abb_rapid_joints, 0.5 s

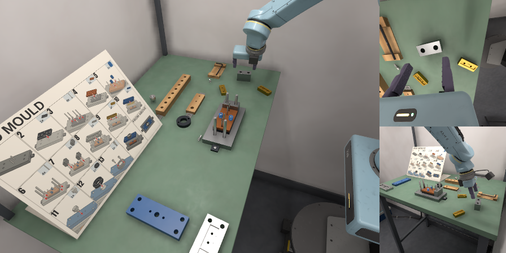R joints 23 35 5 98 -43 49 -108, 565 -239 81, 4 -32 -95, -99 -13 0, 65. Torso joints 515. Camera 440 576 570, 33 -62 -71, -91 -41 -6
MoveAbsJ [23.5,35.1,5.4,98.1,-42.9,49.0,-107.6], vmax, fine, tool0;
g_MoveTo 64.9;
Set_torso [514.9];

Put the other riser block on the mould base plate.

MoveAbsJ [23.9,37.0,4.4,97.8,-44.1,46.1,-106.8], vmax, fine, tool0;
